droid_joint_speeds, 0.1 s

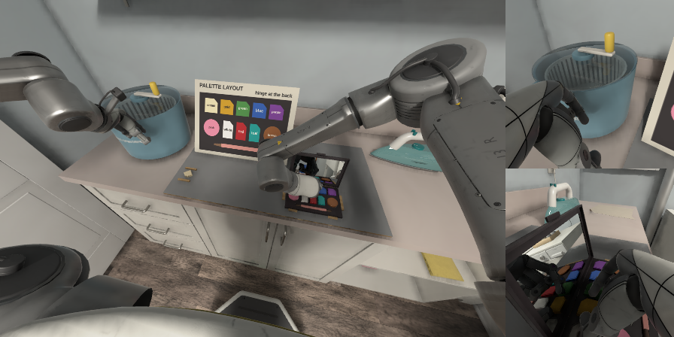R joints 103 23 -112 103 -103 94 23, 541 -94 24, 51 -4 -86, -4 -100 3, 13, tips 16 30 122, 18 72 123, 7 48 73, -11 45 65. L joints 50 113 -51 123 -112 52 -76, 518 452 191, 35 -29 -89, -64 -77 0, 26, tips 15 -22 122, 17 -81 124, 7 -47 80, -11 -44 72. Torso joints 728. Base. Head 11 47. Camera 133 18 527, 67 13 -73, 19 -98 0

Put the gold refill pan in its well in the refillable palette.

[0.02, 0.11, 0.05, 0.02, 0.06, -0.09, -0.27, 0.86, 0.000, 0.000, 0.000, -0.009, 0.008, -0.002, 0.000, 0.000, 0.000, 0.000, 0.000, 0.000, 0.01, -0.09, 0.03, 0.08, -0.13, 0.17, 0.22, 0.75, 0.000, 0.000, 0.000, 0.000, 0.000, 0.000, 0.000, 0.000, 0.000, 0.000, 0.000, 0.000, 0.000, 0.000, 0.000, 0.00, 0.00, 0.00]
